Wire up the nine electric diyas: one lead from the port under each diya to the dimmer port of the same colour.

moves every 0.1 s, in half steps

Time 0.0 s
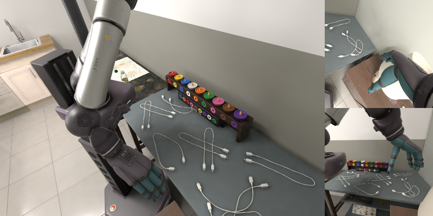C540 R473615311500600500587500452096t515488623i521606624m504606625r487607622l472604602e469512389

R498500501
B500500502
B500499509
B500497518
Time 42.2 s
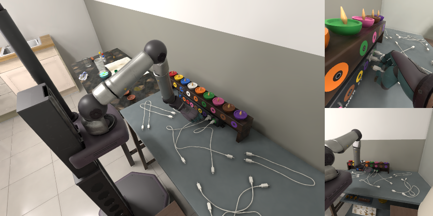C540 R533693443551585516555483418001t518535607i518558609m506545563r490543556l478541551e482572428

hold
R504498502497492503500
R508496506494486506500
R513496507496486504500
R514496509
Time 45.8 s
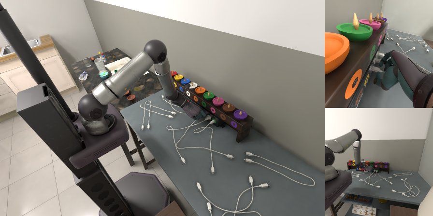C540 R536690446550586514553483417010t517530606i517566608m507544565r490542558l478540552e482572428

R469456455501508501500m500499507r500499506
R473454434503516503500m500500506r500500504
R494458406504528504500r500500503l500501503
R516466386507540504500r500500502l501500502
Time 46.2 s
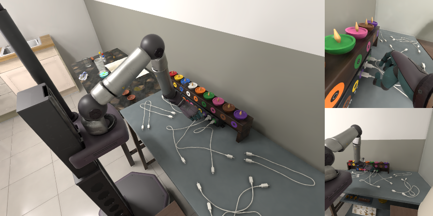C540 R532683437550586511547484413011t517528607i517566608m507543573r490541563l478539557e481564422

R536476369508550506500r500500502
R546486363508554506500l500500501
R552492360508556506500r500499501l500500501
R553500359510556505500r500499501
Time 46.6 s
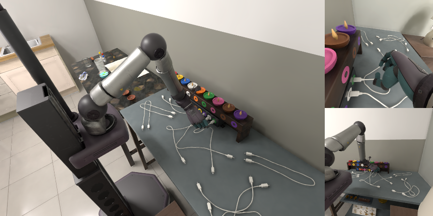C540 R539681415549587501520489403011t517528607i517566608m507543574r490541565l478539559e484561411

R555510360511556503500
R553518361511556503500
R553526367511554503500
R550534375510550502500
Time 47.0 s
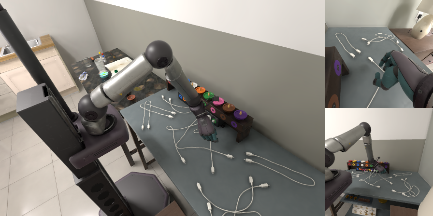C540 R548683392546589491489496401011t517528607i517566608m507543574r490540566l479539560e489564398

R547542398508540500500
R537548423506530500500
R528544454
R518536475
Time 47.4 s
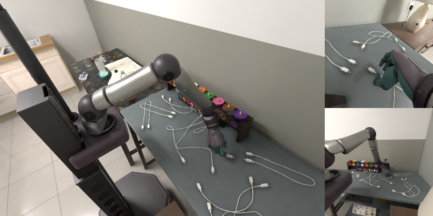C540 R555691378543589486470500405011t517528607i517566608m507543574r490540566l479539560e494574391

hold
R503510497
hold
hold
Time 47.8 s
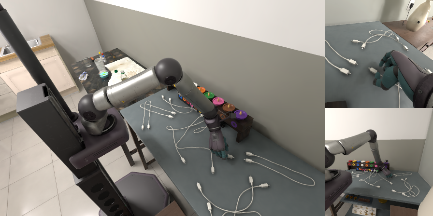C540 R556693376543589486469500405011t517528607i517566608m507543574r490540566l479539560e495577391

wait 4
R499496501
hold
hold
hold
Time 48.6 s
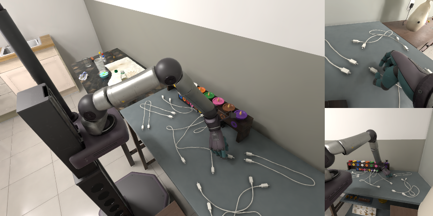C540 R556693377543589486469500405011t517528607i517566608m507543574r490540566l479539560e495577391

R503506497501492499500
R507514496501484499500
R511522495501480499500
R513526496500480500500
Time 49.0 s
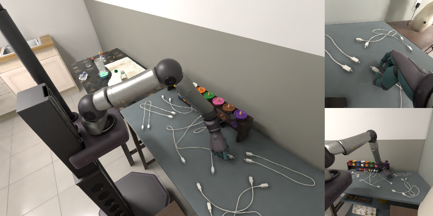C540 R558695377544589489475500403011t517528607i517566608m507543574r490540566l479539560e495577390

R510526496
R509522497t500505500i500495500
R506516497
R503510500i501495500
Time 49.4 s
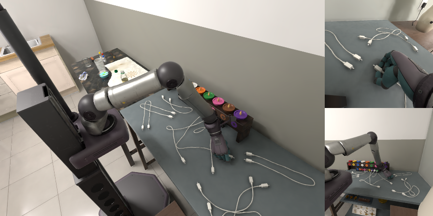C540 R560699376544589491481500402005t517532607i518562608m507543574r490540566l479539560e496580390

Ri501495500
Rt500501500i500499500
Rt501501498i501496498
Rt501511493i502488492m500500498r500500498l500501498
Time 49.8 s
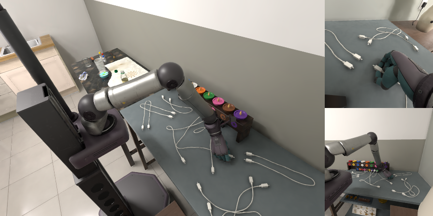C540 R560700376544589491481500402003t518533606i519559607m507543574r490540566l479539560e496581391

Rt502520487i504480486m500500497r500500497l501500497
R499498499t503521487i505480486m500500497l501500497
R499492499t503523486i505478485m500500497r500500497l501501497
R497482500501498499500m500500497r500500497l501500497
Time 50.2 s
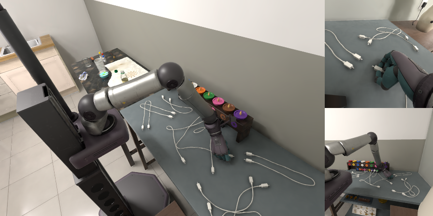C540 R560700376544589491481500402001t517535606i518558608m507543570r490540562l479540556e496581390

R494462503501494499500i505477483m500500497l500500498
R490438510500486500500t504523485m500500497r500500497l500500498
R484414521500468500500
R476400533500450500500t504523484m500500497r500501497l500501498
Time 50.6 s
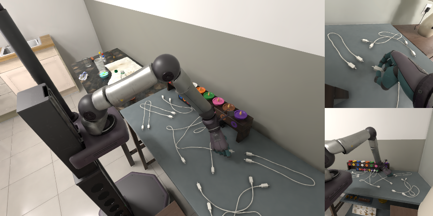C540 R558690379545589497492501400001t517535606i519558608m507543566r490540559l479540553e493572390

R473398545500434500500
R470406553500424500500
R473424556500422500500i505477482m500501498r499501499l500501499
R477444555501426499500
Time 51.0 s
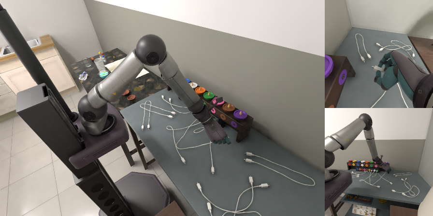C540 R554675388543589515533500405001t517535606i519558608m507544564r490541557l478541552e483555389

R496468554501440499500
R516488551501456499500m500501499r500502499l500501499
R534502548500474500500
R544508541
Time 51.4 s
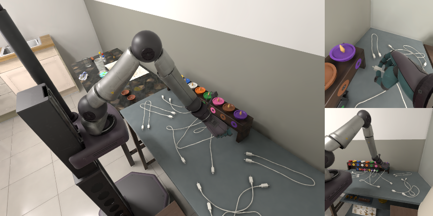C540 R557673396538589525554501416002t517535606i519558608m507545562r490543556l478542551e480551389

R537508531
R526504519
R514500509
hold
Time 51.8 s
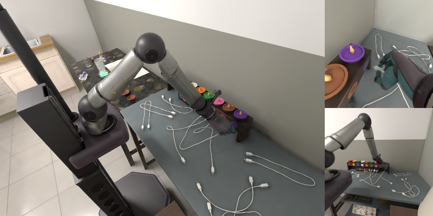C540 R561674400538589526555500417002t517535606i519558608m507545562r490543556l478542551e482554391

R500500500501500499500
Re502502490
R497500500
hold
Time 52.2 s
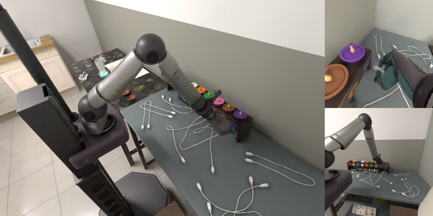C540 R562674400538589526555501417002t517535606i519558608m507545562r490543556l478542551e482554390

hold
hold
R506496503497494503500
R514496506494488506500
R518496510
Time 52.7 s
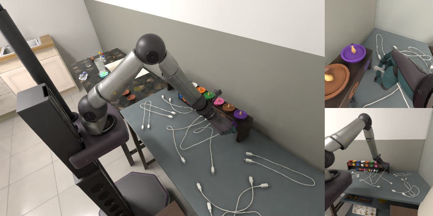C540 R562674400537589526556500417002t517535606i519558608m507545562r490543556l478542551e483554391

R518498510497492503500
R514498509
R510498507
R508498506500502500500
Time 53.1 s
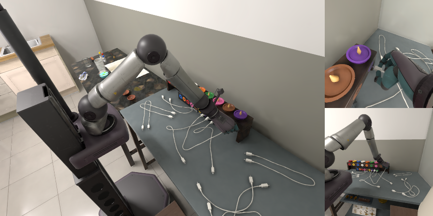C540 R565674402534590526560500420002t517535606i519558608m507545562r490543556l478542551e483555391

R507498507500504500500
R506498506500508500500
R505498509500510500500
R506498506
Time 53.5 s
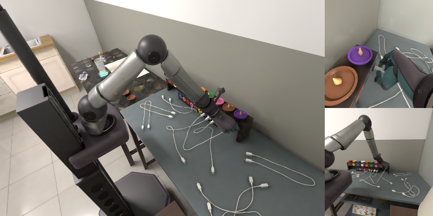C540 R566674403535590525557500418002t517535606i518558608m507545562r490543556l478542551e484556393

Rt505523485i506477481
hold
hold
hold
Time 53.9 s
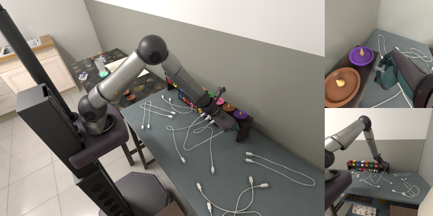C540 R567674403536590524556500417002t517535606i518558608m507545562r490543556l478542551e484556393

hold
hold
R503498503500504500500
R506498506500508500500
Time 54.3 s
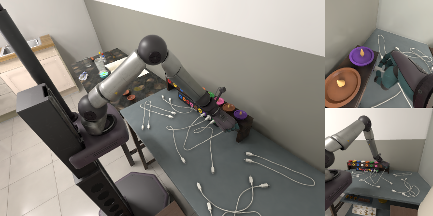C540 R567674403536590524555500417002t517535606i518558608m507545562r490543556l478542551e484556393

R510498507
R511498509
R510498507
R511498509
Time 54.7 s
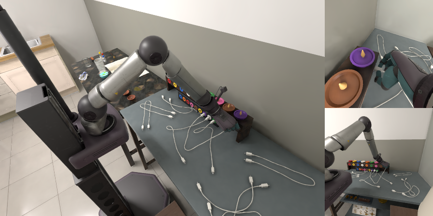C540 R568674404536590523553500415002t517535606i518558608m507545562r490543556l478542551e484557394

hold
hold
hold
R504498504t504518490i504481487
R497498500t501506497i501493496
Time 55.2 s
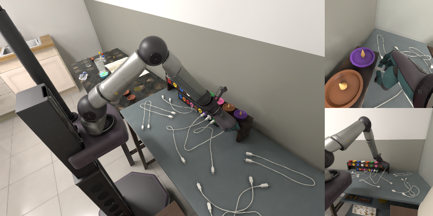C540 R568674404536590523553500415002t516535606i518558608m507545562r490543556l478542551e485557394

R496500498500496500500t500499500i500501500
R493502496500492500500t500497500i500503500
R486502491t500495502i499504500
R481502485t502502500i500499500m500499508r500497507l501497506
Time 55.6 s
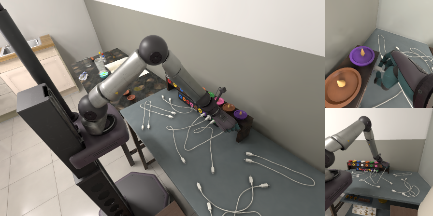C540 R567674403536590524555500417006t516532606i518561608m507545562r490543556l478542551e484557394

R476500484t502504499i501496498m500498512r500497510l501497508
R476500484t502508497i502492497m500499507r500498506l501498505
R482500490t500501499i500498499m499500505r500500504l500500504
Rt500503498i500497498m499500500r500501500l501500500
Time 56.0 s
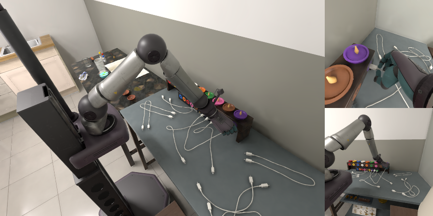C540 R564675401536590524556500417000t518536605i519556607m506543572r490540564l479539558e483555393

R494498497t500505498i500496498m500500497r500500497l500500498
Rt500502501i500497501m500500501r500500501l500500501
Rt500497502i500502502
Rt500501500i500499500r500500502l500500502
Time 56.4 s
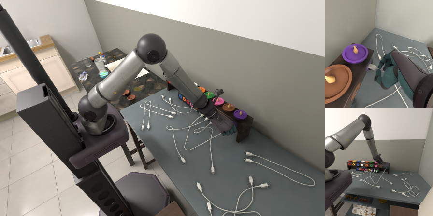C540 R563674401536590524556500417000t518537606i519555607m506543573r490540565l479539559e483555393

Rt500506497i501494497m500501498r500500498l500501498
Rt501510495i502491495m500500497r500500497l501500497
R501496501t501508496m500500497r500500497l501501497
R503494503t501508496m500500497r500500497l501501498
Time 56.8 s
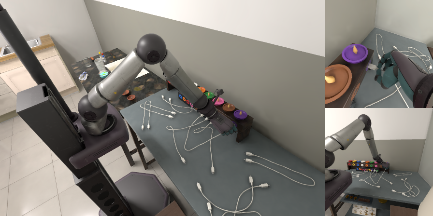C540 R563674400536590524555500417000t518539605i521554607m506543570r490540562l479540556e483555393

R506492506500506500500m500500497r500500497l500500498
R508492509501510499500m500500497l500500498
R510494510500514497500i500492496m500500497r500500497l500500498
R512494513499512499500m500500497l500501498
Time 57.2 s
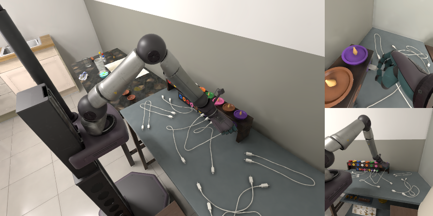C540 R564674401537590522551500414000t516539605i521554607m506543566r490540559l479540553e483555394

R514494515500512500500
R514494517500510500500m500501498r500501498l500501498
R517494517501510499500
R518492519501510499500
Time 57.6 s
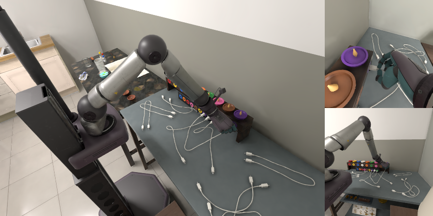C540 R564674401538590519544500410000t515539605i520554607m506544564r490541557l478541551e484557395

Rm500501499r499501499
hold
hold
hold
R515496513499492499500t504509495i501490494r500501500
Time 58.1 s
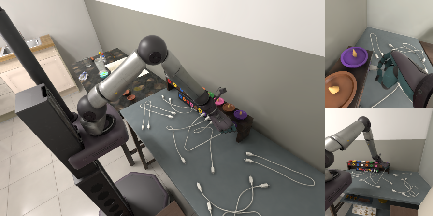C540 R564674401539590518542500409000t515539605i520554607m506545563r490542556l478542551e484557395

R511500509499486499500t504512494i501488493
R508498509i502488493
R508496509
R508492509
